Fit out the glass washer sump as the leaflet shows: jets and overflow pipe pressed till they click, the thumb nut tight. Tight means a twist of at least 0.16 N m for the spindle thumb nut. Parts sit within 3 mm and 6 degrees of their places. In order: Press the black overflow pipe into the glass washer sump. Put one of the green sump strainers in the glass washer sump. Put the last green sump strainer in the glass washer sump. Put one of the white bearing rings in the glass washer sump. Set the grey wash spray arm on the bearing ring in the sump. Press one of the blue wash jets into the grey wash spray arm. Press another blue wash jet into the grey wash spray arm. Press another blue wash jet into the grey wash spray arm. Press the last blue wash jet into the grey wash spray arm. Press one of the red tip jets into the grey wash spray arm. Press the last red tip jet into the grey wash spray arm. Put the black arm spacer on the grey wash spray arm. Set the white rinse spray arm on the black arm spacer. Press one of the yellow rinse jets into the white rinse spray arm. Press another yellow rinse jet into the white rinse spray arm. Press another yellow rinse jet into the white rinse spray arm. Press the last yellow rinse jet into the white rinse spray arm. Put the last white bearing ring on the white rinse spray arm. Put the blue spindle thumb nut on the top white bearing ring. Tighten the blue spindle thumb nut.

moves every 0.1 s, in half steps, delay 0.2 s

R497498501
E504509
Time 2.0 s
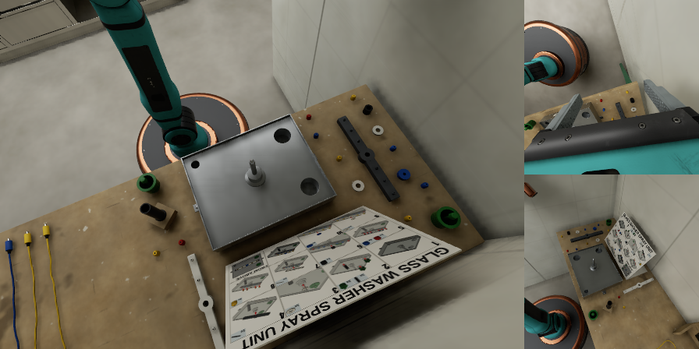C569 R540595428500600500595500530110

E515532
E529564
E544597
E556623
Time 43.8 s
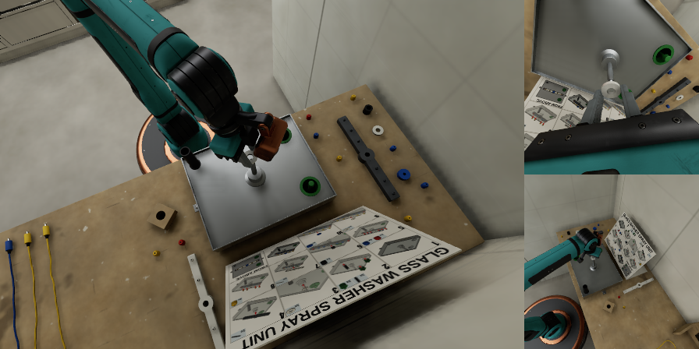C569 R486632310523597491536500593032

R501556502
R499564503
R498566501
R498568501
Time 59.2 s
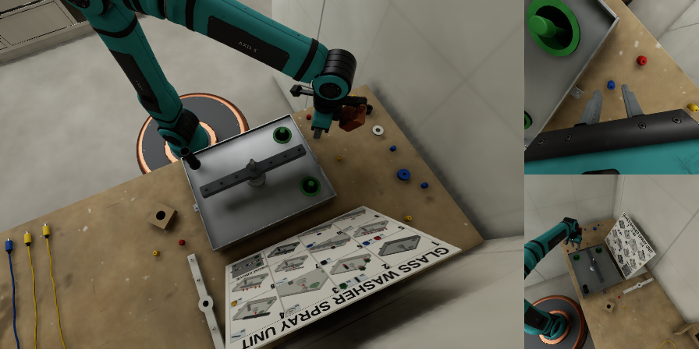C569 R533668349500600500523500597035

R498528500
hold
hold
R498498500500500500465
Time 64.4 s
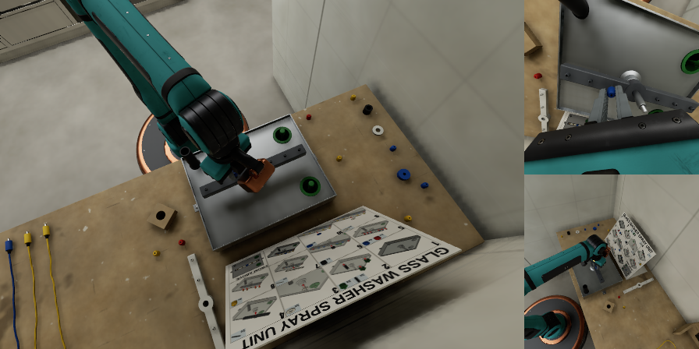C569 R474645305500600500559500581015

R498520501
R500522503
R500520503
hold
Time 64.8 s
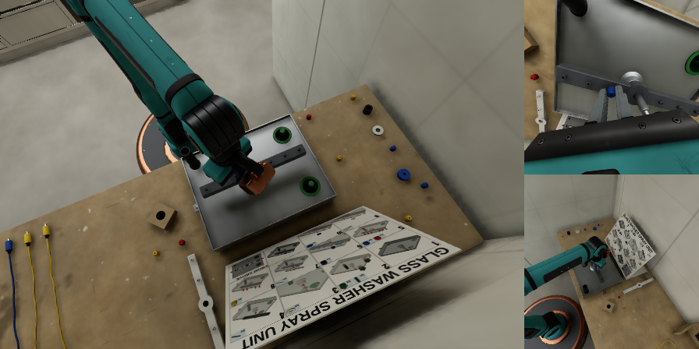C569 R474648305500600500559500581015

hold
R498498501
R497490502
R497488502
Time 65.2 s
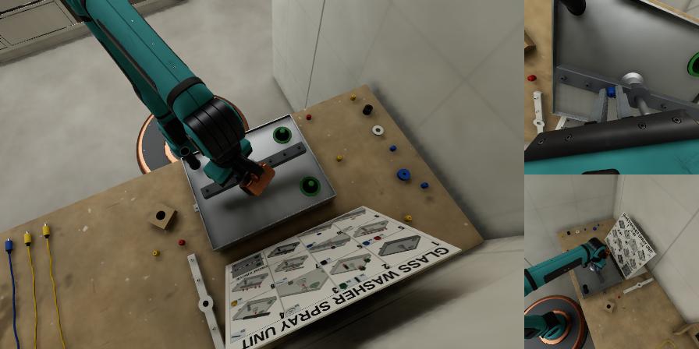C569 R474650305500600500559500581015

hold
hold
hold
hold
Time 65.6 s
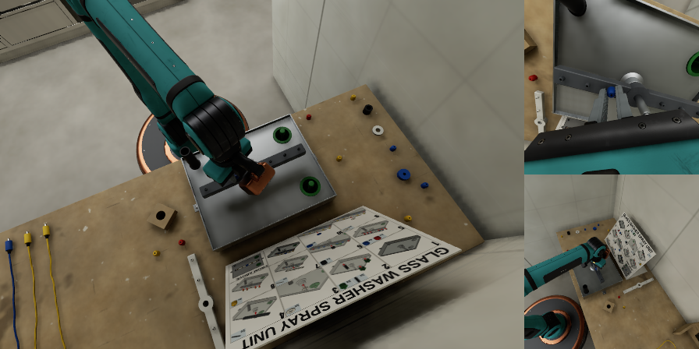C569 R474649305500600500559500581015

R498498501
R498500501500500500515
R498502501500500500512
hold
hold
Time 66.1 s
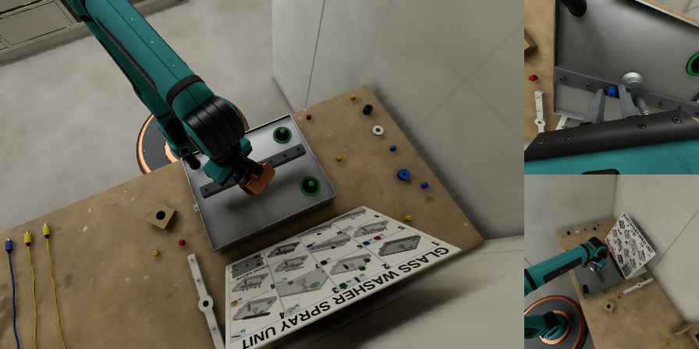C569 R474649305500600500559500581030

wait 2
R500482503
R500464503
R501436502
R505416504
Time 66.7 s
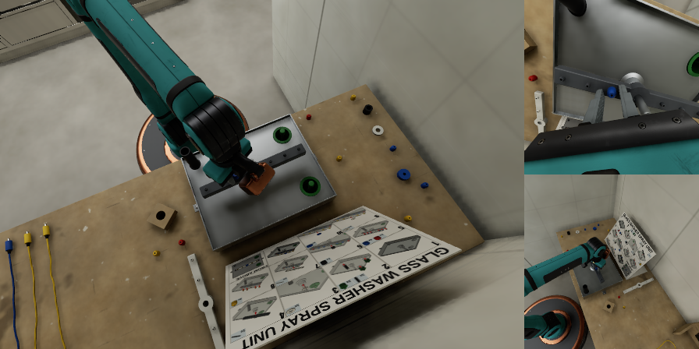C569 R474649305500600500559500581027

R517402507500502500500
R533402511500504500509
R555424517
R575450521500504500500
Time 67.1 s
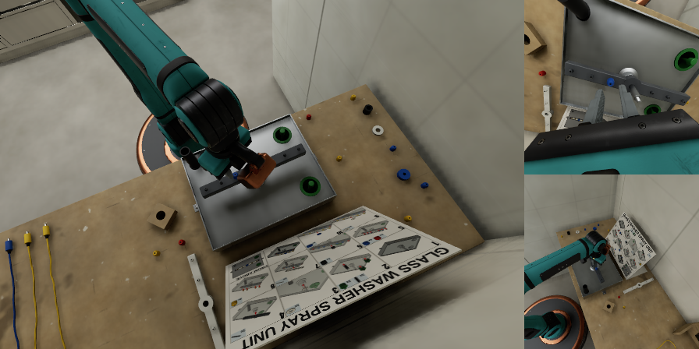C569 R475637305500600500559500581027

R598482527500506500500
R614504532500508500500
R622522535502508499500
R625534536502508499500
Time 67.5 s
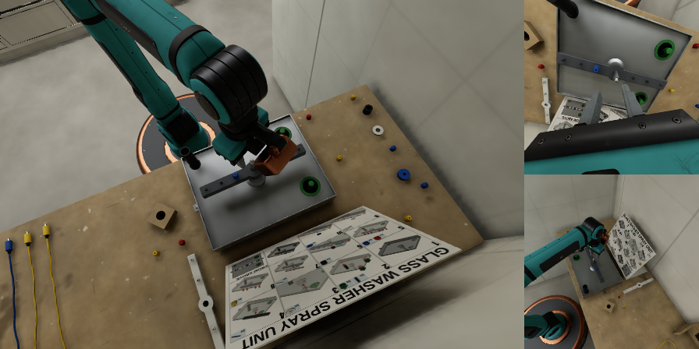C569 R487627308500600499561501579036

R624542536502508499500
R623548536502508499500
R623550534502508499500
R624550536500508497500
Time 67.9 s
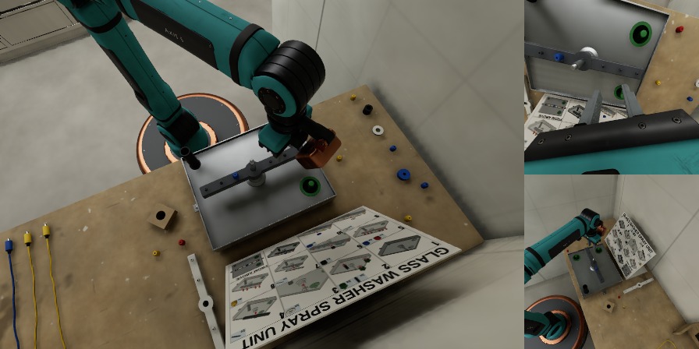C569 R508632314500600500565501576036

R623552536499508499500
R623550534499508499500
R622550534501508499500
R622552533501508499500
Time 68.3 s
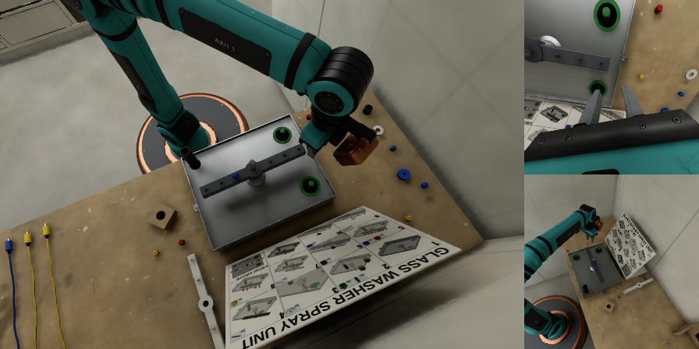C569 R529640319500600500568501573036

R623550534501508499500
R622550534500508497500
R621550534500508497500
R621550536500508497500
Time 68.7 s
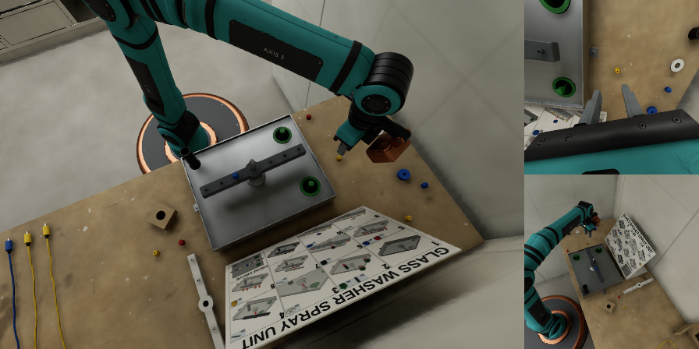C569 R550649325499600500571501570036

R621552534500508500500
R618552534500508500500
R608550529500508500500
R594544526500506497500
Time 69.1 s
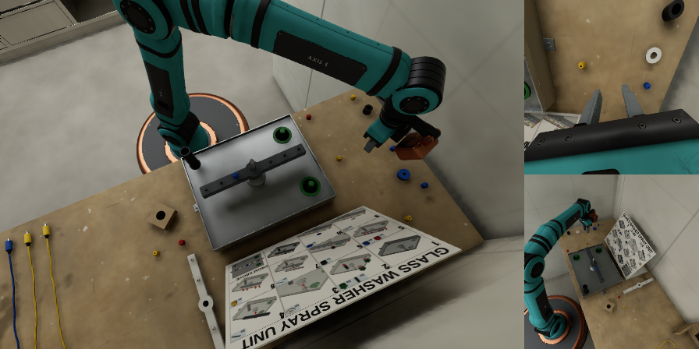C569 R570658331500600500575500567036

R571534521500504497500
R550522515501504498500
R526510509
R512504505
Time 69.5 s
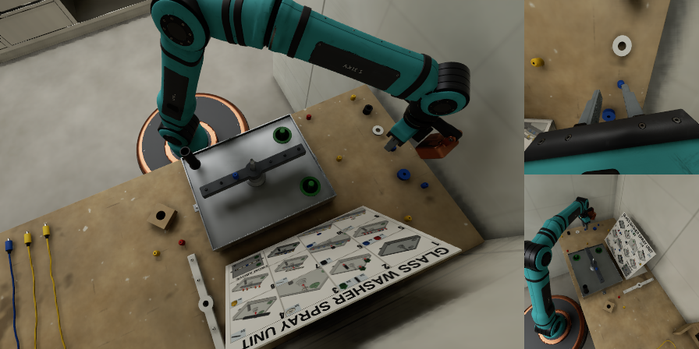C569 R587666335500600500577501564036

hold
hold
hold
R497512500
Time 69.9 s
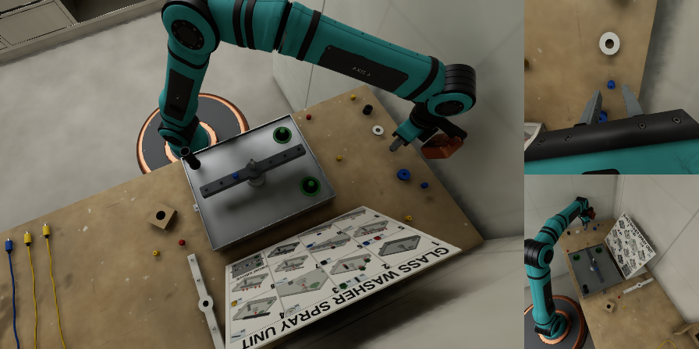C569 R591668336500600500578500563036

R497528500
R497538500
R497538500
R496526502
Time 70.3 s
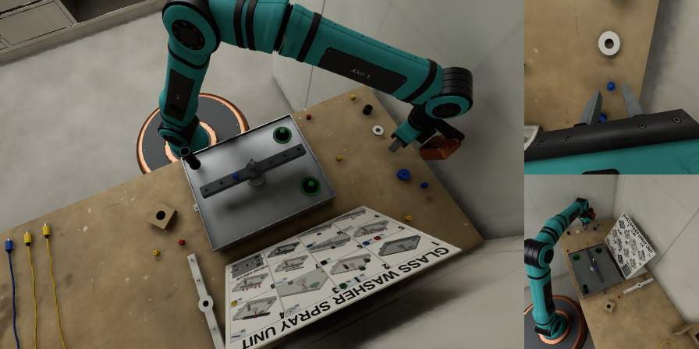C569 R591671336500600500578500563036

hold
hold
R497498500498500499464
hold
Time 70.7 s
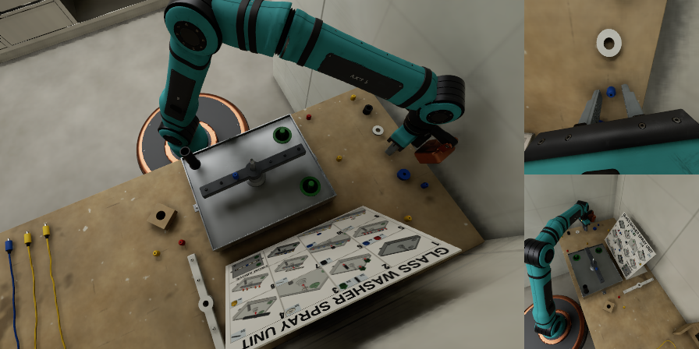C569 R591676336500600500578500563036

hold
hold
R499494502
R499488502
R499480502
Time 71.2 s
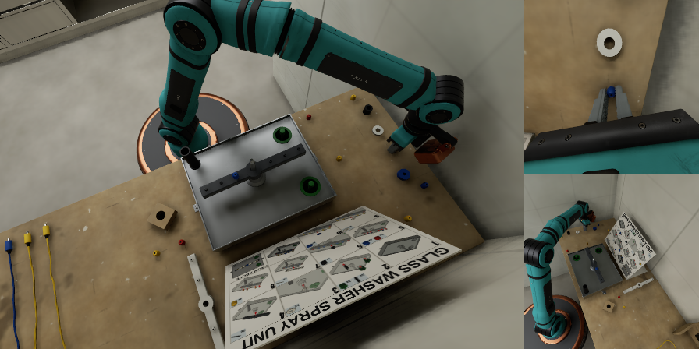C569 R591676336500600500578500563015

R496472502
R496464502
R497462500
R499466502
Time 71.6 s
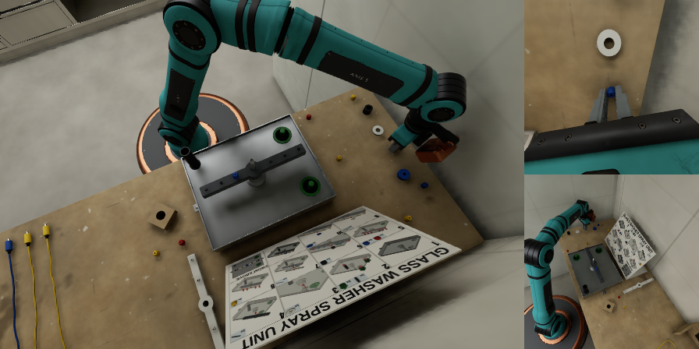C569 R591674336500600500578500563015

R499478502
hold
hold
hold
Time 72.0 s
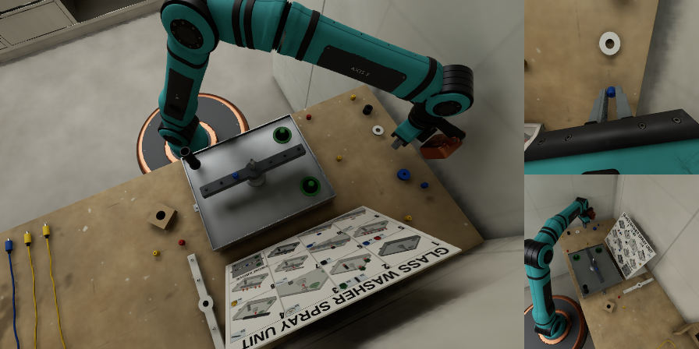C569 R591668336500600500578500563015

R486490499500498500500
R471482495
R446470490500496500500
R426462483500494500500
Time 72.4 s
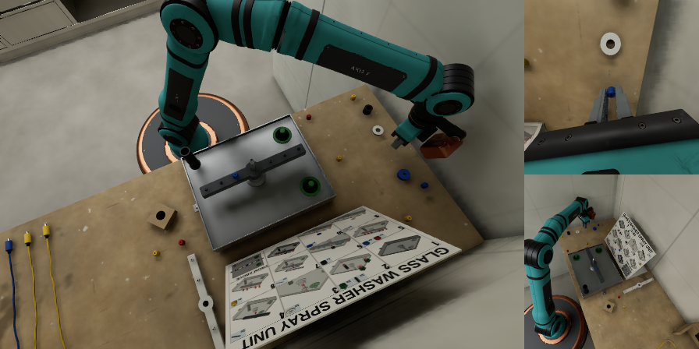C569 R590668336500600500578500563015

R406452479500492500500
R390448478500492500500
R382446478500490500500
R378448475500490500500
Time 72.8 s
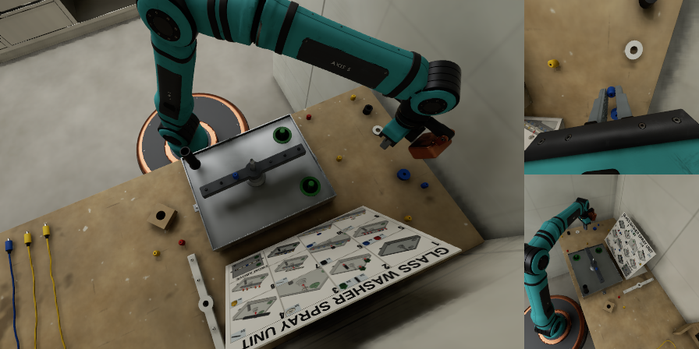C569 R578662333500600500575500566015

R376450473499490501500
R375450473499490501500
R375450474499490501500
R375452475500490500500
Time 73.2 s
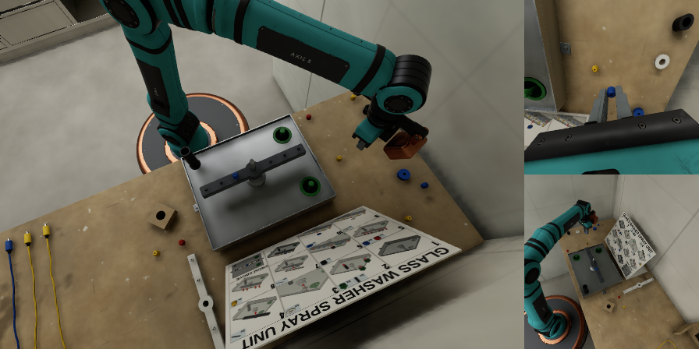C569 R558654328501600500571500570015

R374456475500490500500
R372460473501490501500
R369466473500490503500
R371472473499490501500
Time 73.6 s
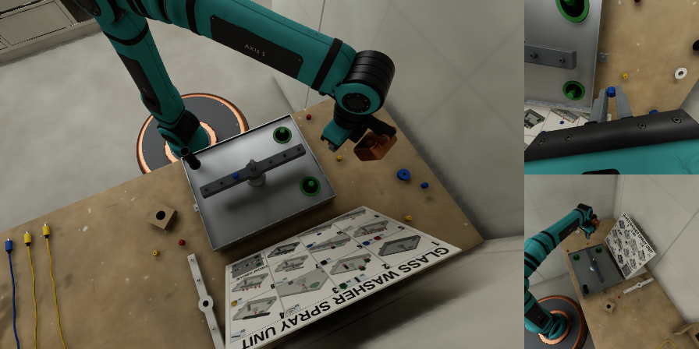C569 R537646324501600500567499574015

R369482474498490501500
R372488475498490501500
R383496477500490500500
R400500480500492500500
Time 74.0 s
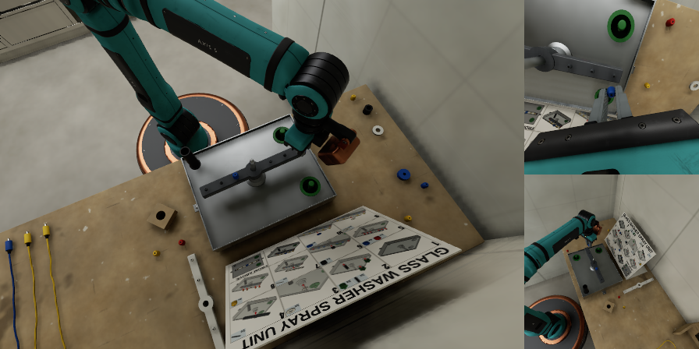C569 R515642319501600500563500578015

R425508485
R450510490498496501500
R474510495
R487504499
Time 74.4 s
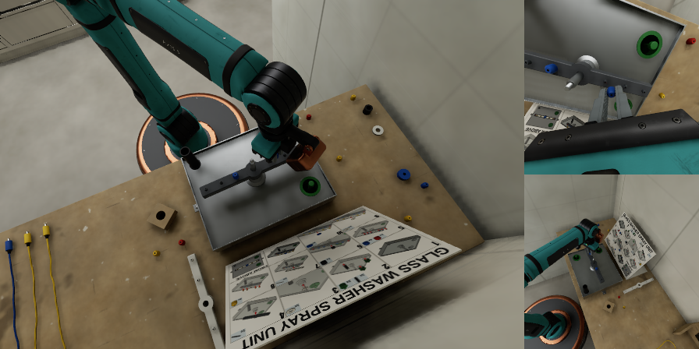C569 R500643316501600500559499580015

hold
hold
hold
R497504502
R496510501
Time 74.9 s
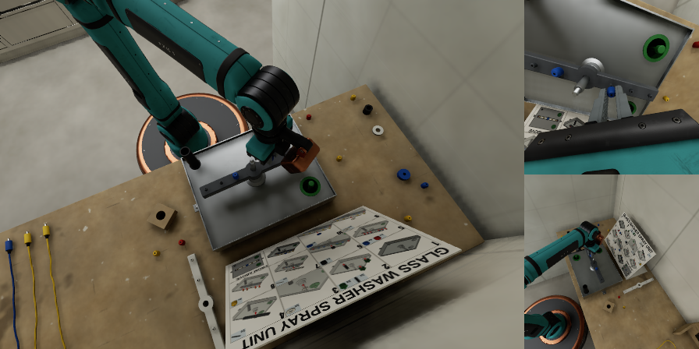C569 R497644315500600500559500581015

R496514501
R498516501
R498518501
R498520501
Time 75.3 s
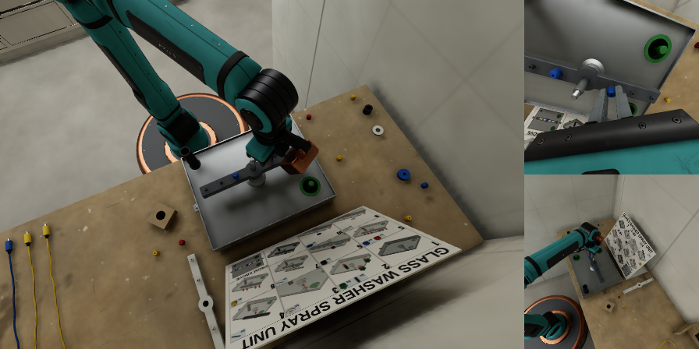C569 R497646315500600500559500581015

R497522502
R498520501
R498512501
hold
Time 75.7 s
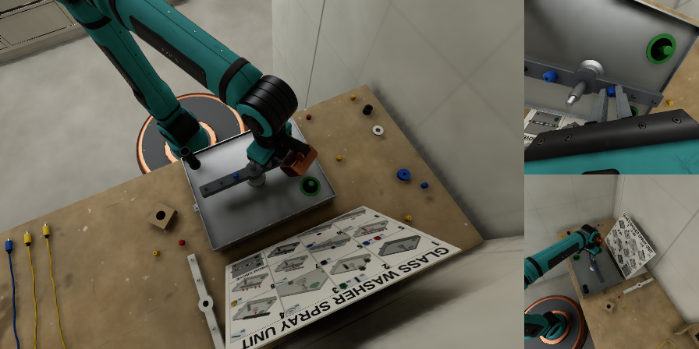C569 R497650315500600500559500581015

R497498500
R497488500
R497486500
hold
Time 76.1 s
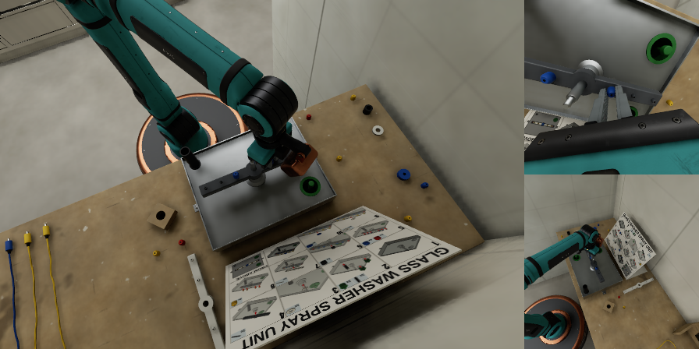C569 R497650315500600500559500581015

hold
hold
hold
R497500500
R497502500500500500515
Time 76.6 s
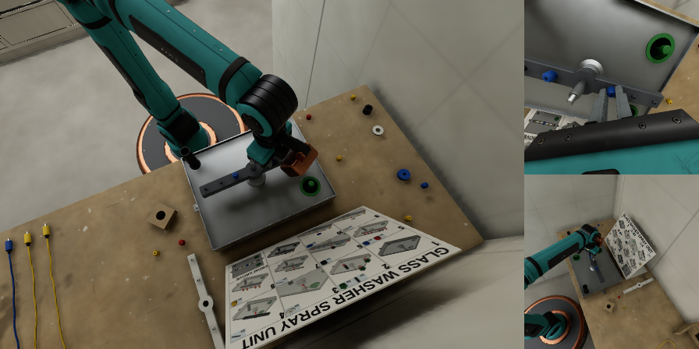C569 R497649315500600500559500581015

R497502500500500500512
hold
hold
hold
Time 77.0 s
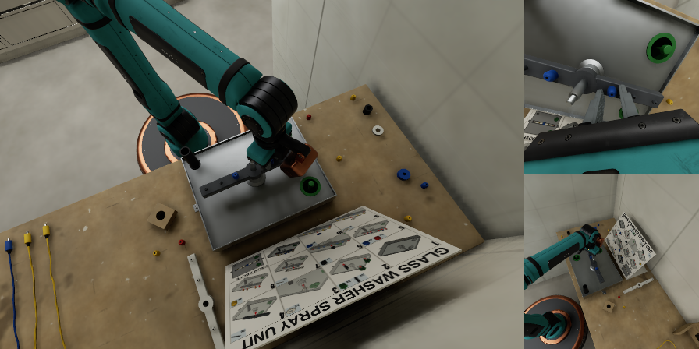C569 R497649315501600500559500581027

hold
R500484503
R501468502
R513450501500502500500
R529444499500504500500
R559456496500508500500
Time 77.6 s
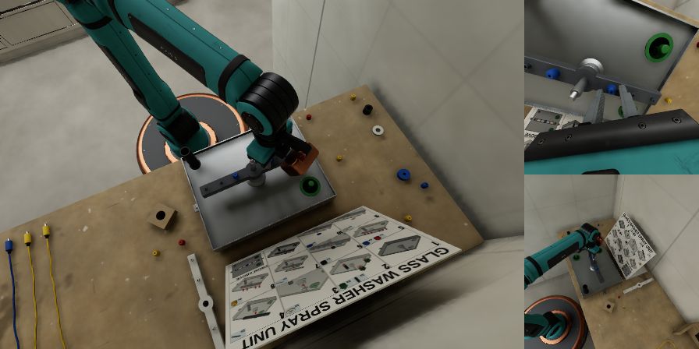C569 R498646315501600500559500581027

R584474495500512500509
R607500492500516500500
R621516492500516500500
R627526491500518500500
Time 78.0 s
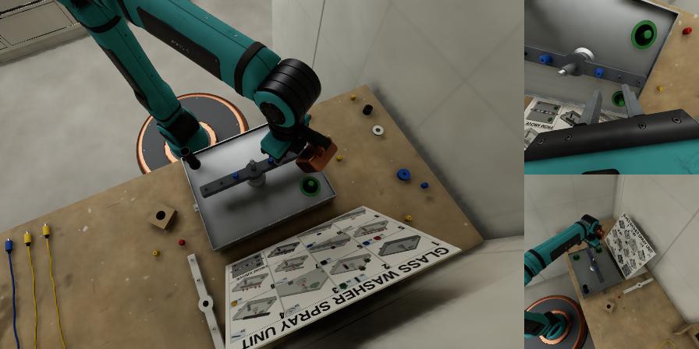C569 R508640314500600500563500578036

R630530491500518500500
R628530492500518500500
R627530491501518499500
R627530490500518497500
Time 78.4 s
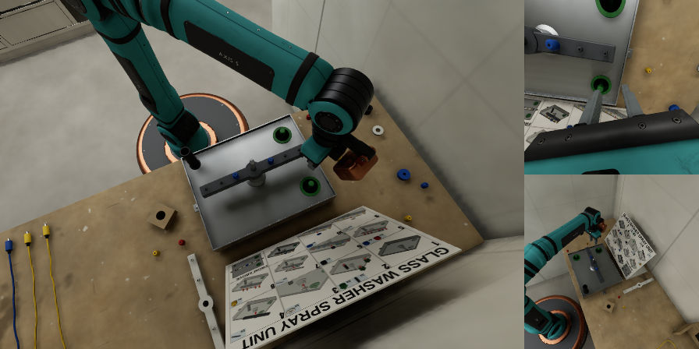C569 R529644312499600500571501571036

R628532491500518497500
R628532490498518499500
R627532491500516500500
R627532491500516500500
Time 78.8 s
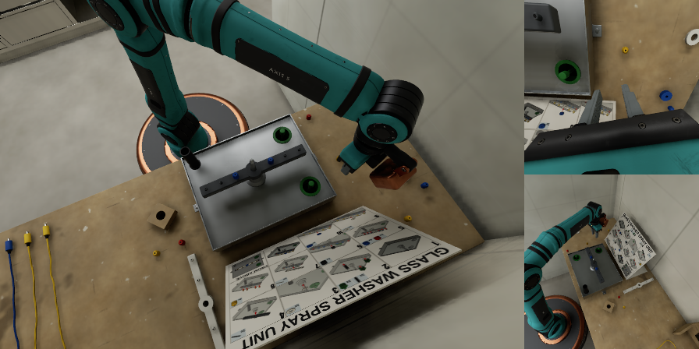C569 R551650310500600500578500563036

R627530491501518498500
R629532492500518497500
R628532490499518497500
R627536491498518499500
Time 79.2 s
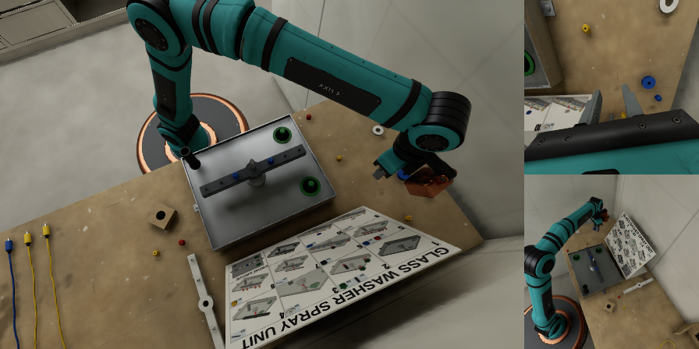C569 R573655309499600500584500555036

R623538490500516500500
R611540491501514498500
R595540492501514498500
R572530496
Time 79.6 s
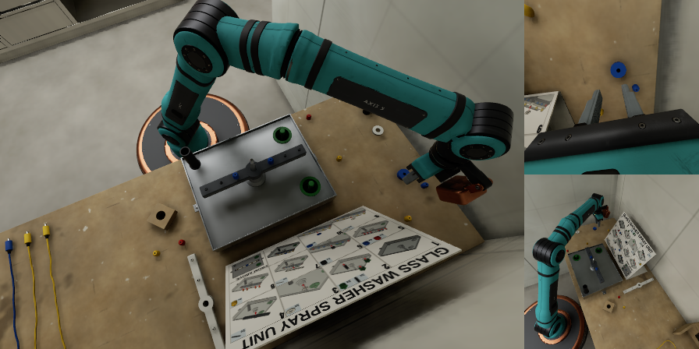C569 R595662307499600500589501546036

R550522498498508499500
R527510499
hold
hold
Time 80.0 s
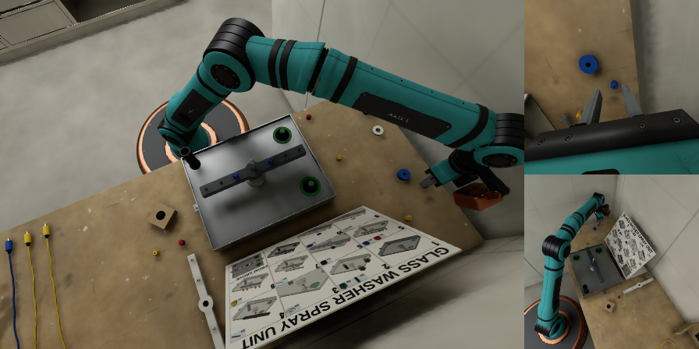C569 R607668306500600500591500541036

hold
R497514501
R497530501
R497540501
R497538501
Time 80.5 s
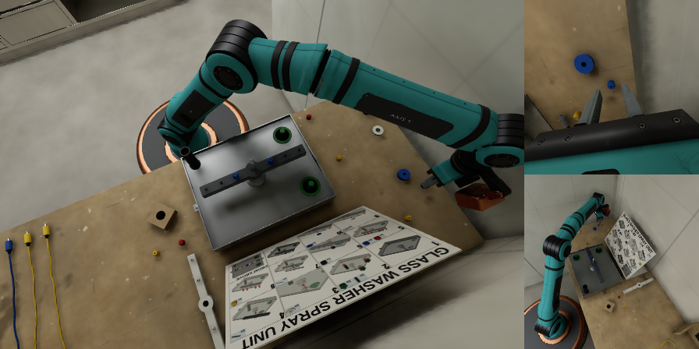C569 R608668306500600499591500540036

R497524501
R497512501
hold
R497498501501500498464
